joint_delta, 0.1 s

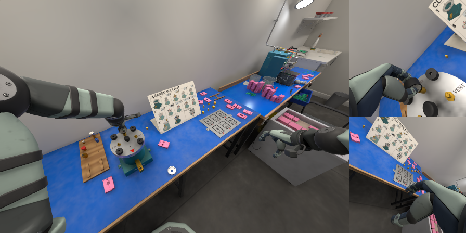R joints 171 77 27 120 65 -3 -61, 441 -365 1077, 0 -1 -100, 98 17 0, 65, tips 13 1 105, 20 78 106, 6 78 106, -8 34 56. L joints 147 16 13 110 43 -2 24, 526 315 1040, 1 1 -100, -73 -68 -2, 12, tips 13 -27 104, 20 -50 106, 5 -52 104, -8 -35 50. Torso joints 761. Base. Camera 134 4 1501, 74 6 -67, 8 -100 0

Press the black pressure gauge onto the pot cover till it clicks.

R494493501497493498503501t500500500i500500500m500500500r500500499 L483501498497495507501489t505470486i497517493m500513494r500499498
